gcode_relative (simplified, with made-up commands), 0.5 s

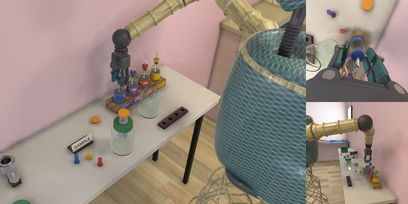R 751 -135 173, 0 1 -100, 98 -20 0, 48. Base. Camera -40 1032 1197, 35 -69 -63, -85 -51 8

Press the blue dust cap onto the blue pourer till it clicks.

G91 G1 X0.2 Y2.1 Z43.7 A0.0 B0.0 C0.0 S36.7
